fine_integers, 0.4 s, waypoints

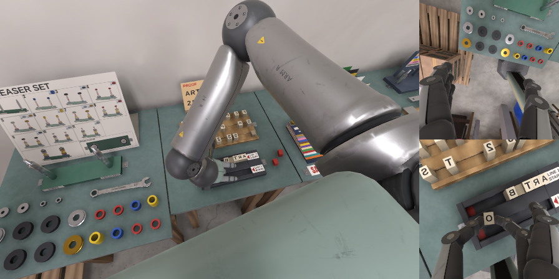R 386 -152 866, 34 -27 -90, -49 -87 8, 13, tips 0 -16 144, 23 78 145, 0 14 146, -23 86 142. L 347 445 1177, 0 0 -100, 0 -100 0, 126, tips 0 76 145, 23 -74 147, 0 -74 147, -23 -74 147. Base. Head -23 56. Camera 119 -26 1509, 51 -22 -83, -39 -92 0
38648,-15172,86599,28071,-7037,6076,1319,0,-1641,14445,2303,7785,14532,0,1448,14629,-2303,8572,14214,34711,44473,117662,31389,-31,-45,12610,0,7573,14486,2303,-7409,14653,0,-7409,14652,-2303,-7410,14652,0,0,0,-4025,9777

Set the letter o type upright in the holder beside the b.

38623,-15145,86350,28082,-7037,6033,2064,0,-2168,14452,2303,8285,14332,0,1910,14639,-2303,8694,14151,34725,44454,117673,31396,-39,-32,12610,0,7573,14486,2303,-7409,14653,0,-7410,14653,-2303,-7410,14652,-5,-10,0,-3997,9769
